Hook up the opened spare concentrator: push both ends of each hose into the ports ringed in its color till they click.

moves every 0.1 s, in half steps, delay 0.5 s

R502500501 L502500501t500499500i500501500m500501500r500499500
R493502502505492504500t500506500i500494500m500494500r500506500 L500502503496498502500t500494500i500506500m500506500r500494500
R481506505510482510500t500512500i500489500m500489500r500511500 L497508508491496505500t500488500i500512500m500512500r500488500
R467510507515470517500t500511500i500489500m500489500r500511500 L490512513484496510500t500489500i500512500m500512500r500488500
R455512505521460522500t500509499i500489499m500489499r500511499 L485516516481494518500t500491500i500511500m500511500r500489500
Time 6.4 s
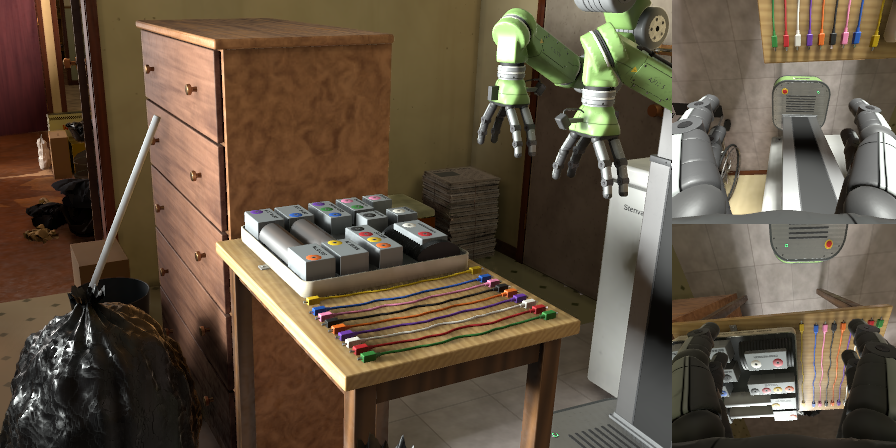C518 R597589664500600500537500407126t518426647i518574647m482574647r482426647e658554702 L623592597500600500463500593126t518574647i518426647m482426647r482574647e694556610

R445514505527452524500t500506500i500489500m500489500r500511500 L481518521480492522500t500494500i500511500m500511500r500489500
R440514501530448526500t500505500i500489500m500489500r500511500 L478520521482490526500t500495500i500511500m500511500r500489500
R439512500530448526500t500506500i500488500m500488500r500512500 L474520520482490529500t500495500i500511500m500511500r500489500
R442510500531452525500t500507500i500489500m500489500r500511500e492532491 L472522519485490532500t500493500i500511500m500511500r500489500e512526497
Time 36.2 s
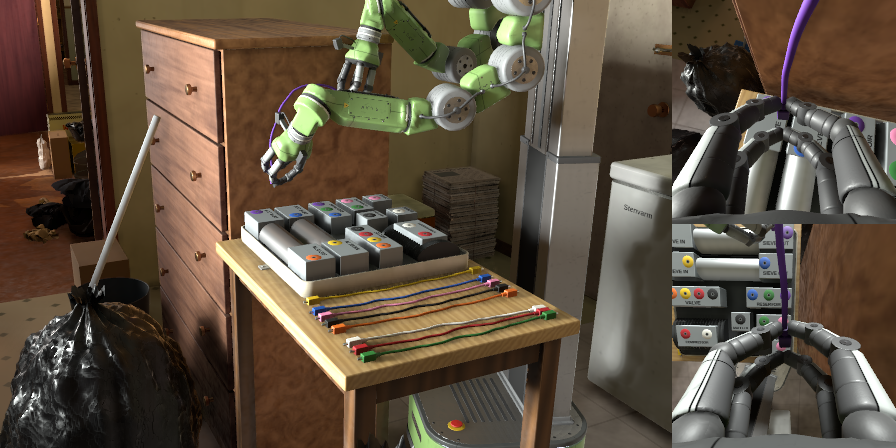C518 R510572722473595486453500588002t518493646i518510646m482504647r482494647e581555765 L464613689461576552580500560002t518508646i518490647m482495646r482505646e565568668

R490574461489514524500 L473500499508510503500
R476594466485516532500 L469502501509512505500
R464606482486516537500 L469502501508514506500
R457606494486514537500 L475504503508514506500
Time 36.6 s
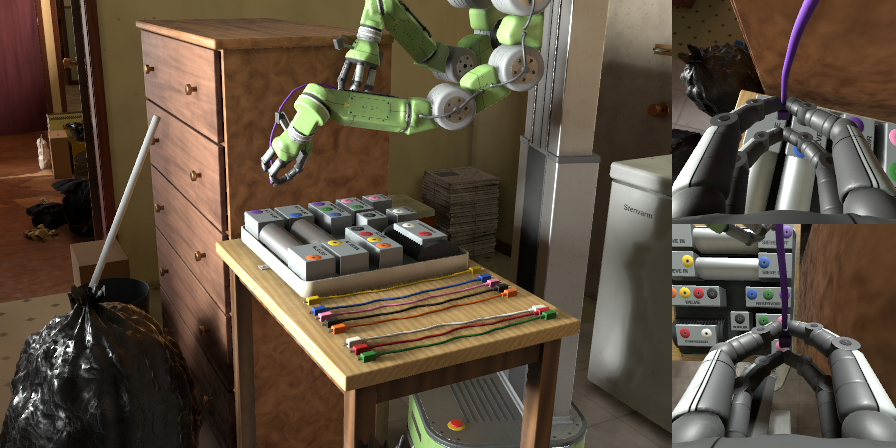C518 R510572722473595486453500589002t518493646i518510646m482504647r482494647e582555766 L464613689461576552580500560002t518508646i518490647m482495646r482505646e565568669

R453606498487510539500 L478504503508514506500
R453602498487510539500 L480504502509512505500
R464588494490510533500 L483502502508510503500
R475564493491508524500 L486502502505508504500
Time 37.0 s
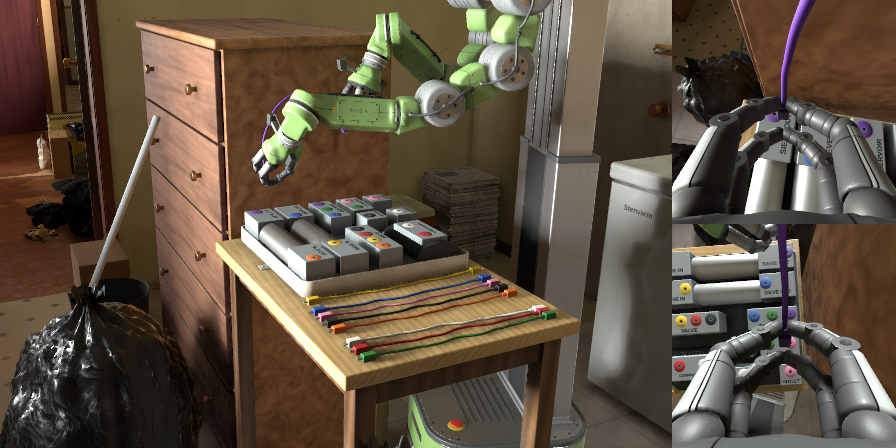C518 R506588714455588482463500593002t518493646i518510646m482504647r482494647e586568767 L458614689463572558584500554002t518508646i518490647m482495646r482505646e559565666

R488534493496504515500 L494500501503504502500
L500498500
hold
hold
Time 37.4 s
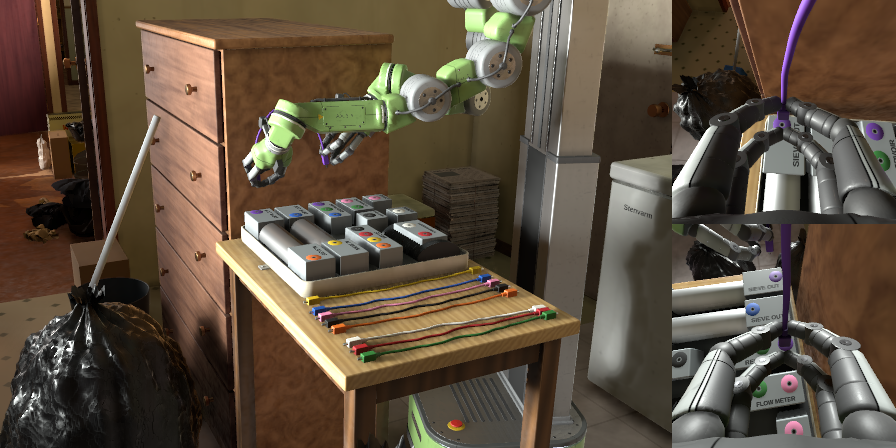C518 R495609713434572480470499596002t518493646i518510646m482504647r482494647e595578774 L454615689467567566589500546002t518508646i518490647m482495646r482505646e550562664

hold
R499520502500500497500 L502520504497500500500
R496542502502500494500 L503540505494500498500
R496554502503502492500 L505552507492500497500
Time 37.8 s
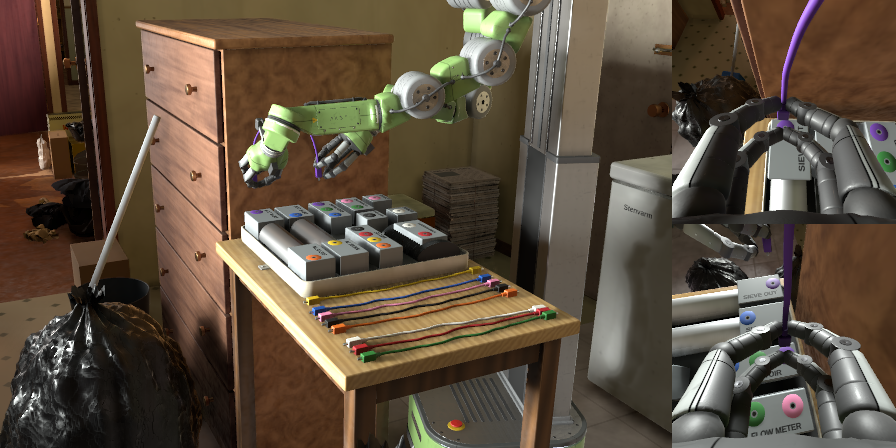C518 R493615712427566480473499596002t518493646i518510646m482504647r482494647e596581776 L452615689468565568590500543002t518508646i518490647m482495646r482505646e547560663

R497552500503502492500 L502548507491500498500
R497542500502500494500 L505540507493500499500
R500528500 L505526504496500499500
R502518501501500498500 L506518502
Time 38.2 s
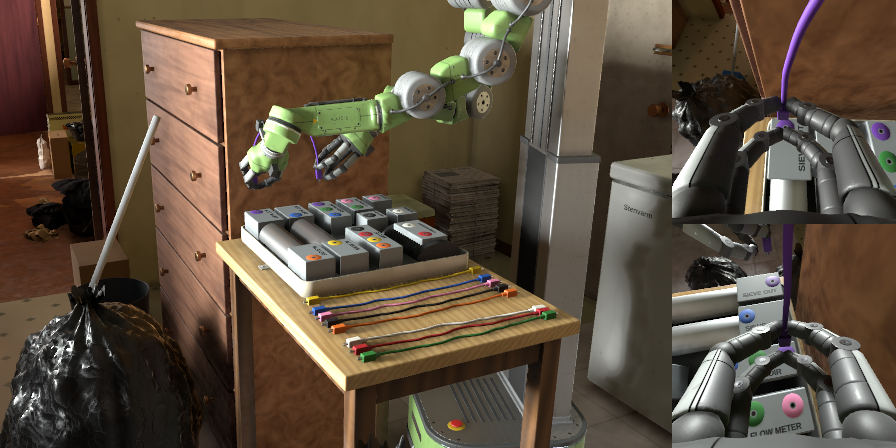C518 R492618712428567480473500596002t518493646i518510646m482504647r482494647e596581775 L452618690468566567590500543002t518508646i518490647m482495646r482505646e547560663

R503514502 L503512502
R502510501 L502510501
R503510500500500497500 L503510500497500500500
R504504501501500488500 L503504500488500496500
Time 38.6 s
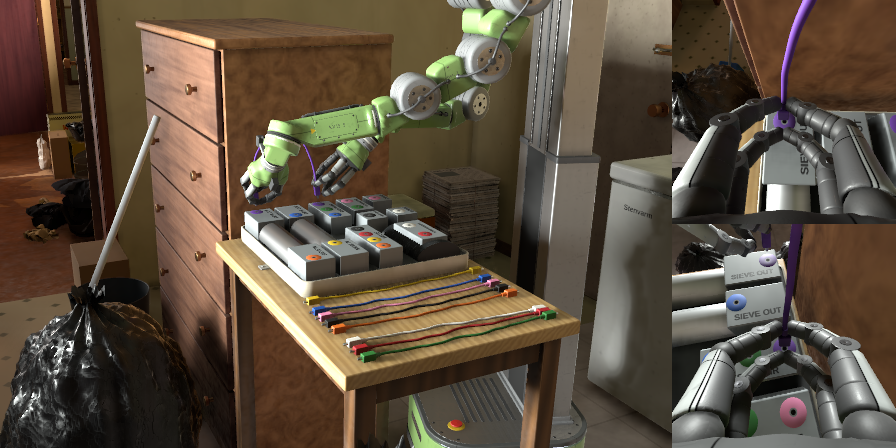C518 R491628712431570482473499596002t518493646i518510646m482504647r482494647e594582774 L452627691469570564590501543002t518508646i518490647m482495646r482505646e545561664

R510500503506500479500 L503498500479500491500
R512498504507500475500 L503498500476498489500
R510500503507500472500 L504498498474498487500
R506502502508500471500 L504500498474500487500
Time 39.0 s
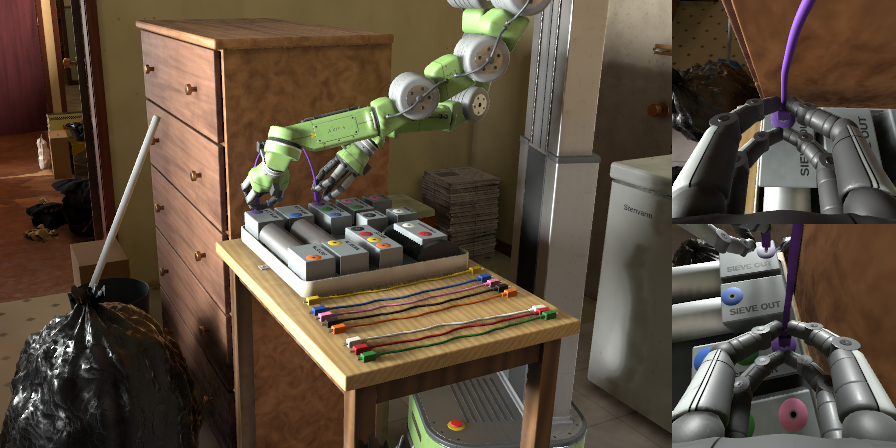C518 R491631712431571482474498596002t518493646i518510646m482504647r482494647e594582773 L453631691469570564590500543002t518508646i518490647m482495646r482505646e544561664

R503504500508500473500 L503504500476500489500
R504516501505500481500 L503516500483500492500
R506528502 L506528499
R508536503 L510536497
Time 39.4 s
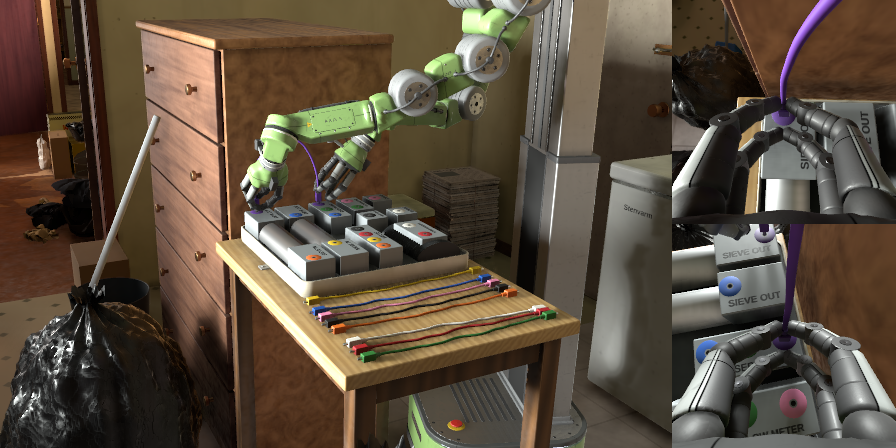C518 R493631713441580485474499596002t519493646i518510646m482504647r482494647e591581771 L453630690473580554590501544002t518508646i518490647m482495646r482505646e543559666

R509544505 L515542497
R508546503 L514546496
R508546503 L514550498
L510544500
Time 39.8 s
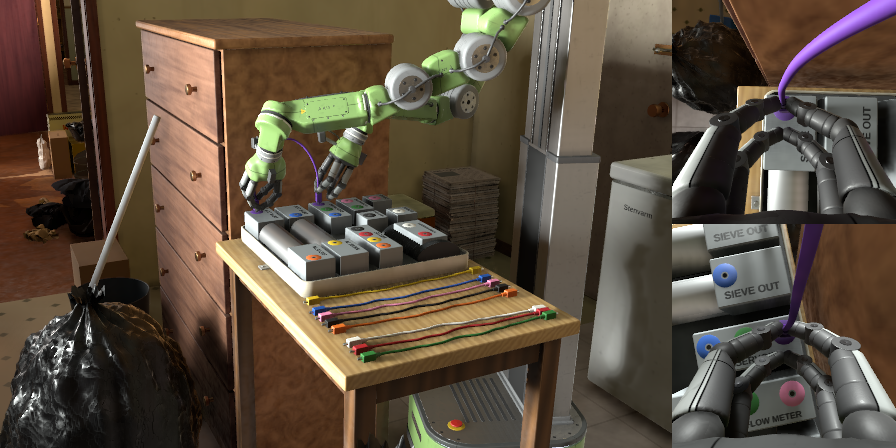C518 R493631713453588488474499597001t519493645i518510646m482504647r482494647e585579766 L452631690478588543590502543002t518508646i518490647m482495646r482505646e541557669

R506544505 L510542500
R505530504 L507528501
R505514504 L506512502
R503504502 L503502502
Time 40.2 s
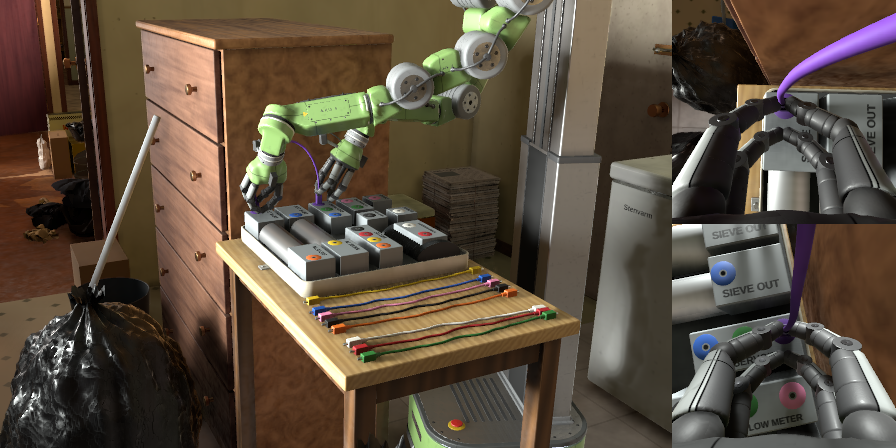C518 R494632713451586488474499597001t519494645i518511645m482504647r482494647e585580767 L453632690476587543590503544001t519507646i518490646m482495646r482505646e540557669

R503494500 L503492502
R503494500
R503494500
L503494502
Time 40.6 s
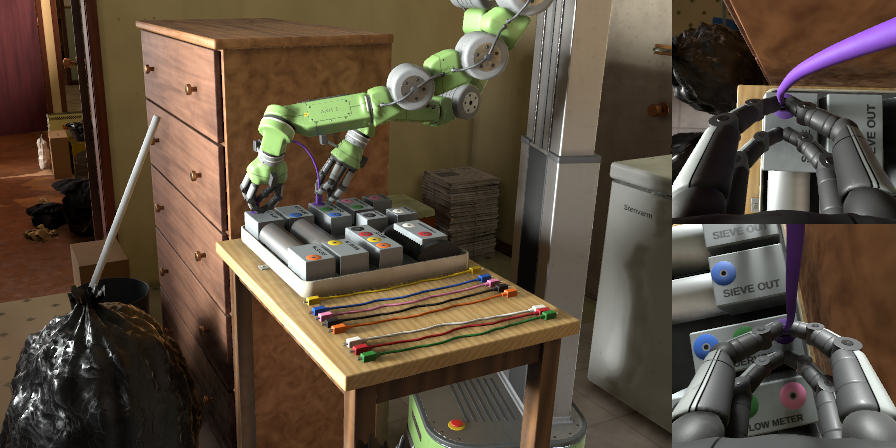C518 R494632713451587488474499596001t519494645i518511645m482504647r482494647e585580767 L453632690476587543590503543001t519507646i518490646m482495646r482505646e541557669

L503494502
Rt500516492i500475487r500527484 Li500528485r500476486
R504496501t500510495i500482491m500481489r500519489 L503494500t500488494i500521490m500516491r500484491
R504494501t500500498i500494497m500497496r500503496 Lt500499498i500506496m500501497r500499497
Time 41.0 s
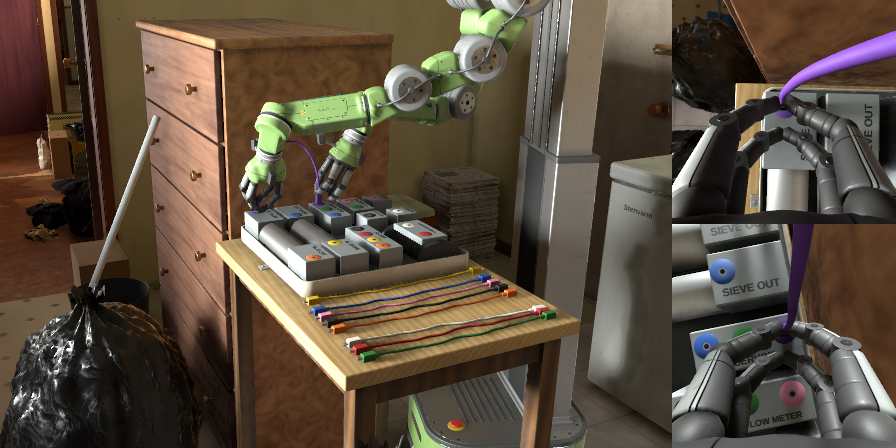C518 R494632713455588489474499596001t519493645i518510646m482504647r482494647e584579766 L453632690479588542590501543001t519508646i518490647m482495646r482505646e541557669

R504494501t500493500i500504500m500509499r500492499 L504492498t500507500i500495499m500491500r500510500
R507492501t500493501i500505501m500510500r500491500 L505490497t500508500i500493499m500490501r500511501
R519480505t500494501i500506501 L511478486t500507500i500493500r500509502
R533472510498498496500t500497501i500503501 L522470472500500497500t500503500i500496501
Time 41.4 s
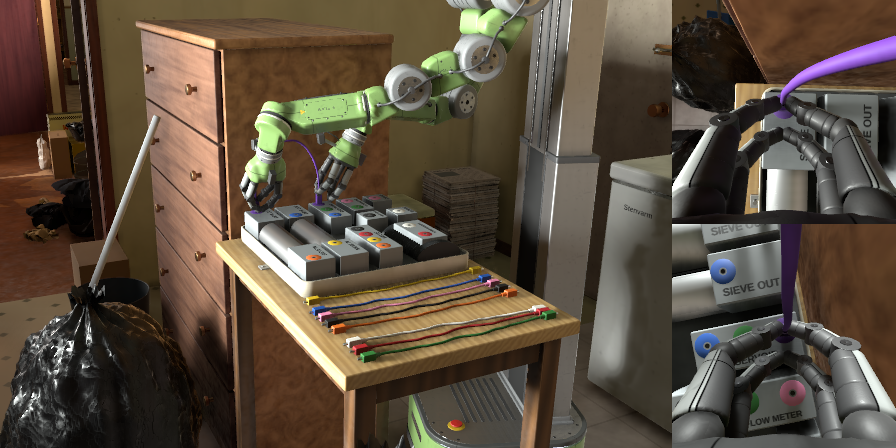C518 R494631713455589489474499596002t519493646i518510646m482504647r482494647e584579766 L453632690479588542590501543001t519508646i518490647m482495646r482505646e541557669

R544470512501490488500t499500500i500501500 L537458456495496496500
R550476511506482479500t500501500 L554460451492490494500
R542482508511472473500 L563474463489488494500
R531488506512462471500 L562490480488486493500
